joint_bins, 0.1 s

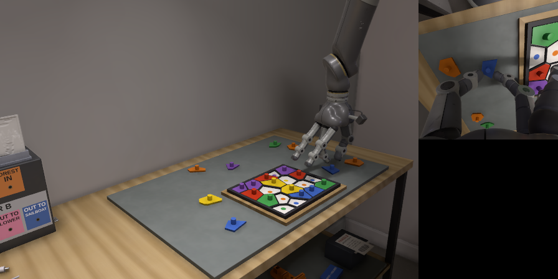R joints 25 39 -9 115 5 32 -116, 465 -266 64, 0 0 -100, 44 90 0, 20, tips 0 -23 176, 30 125 157, 0 21 178, -30 124 157. Torso joints 872. Base. Camera 136 787 487, 58 -75 -32, -80 -60 -4

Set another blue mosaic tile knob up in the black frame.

129 130 129 128 129 125 128 34 128 128 128 128 128 128 128 128 128 128 128 128 128 128 128 128
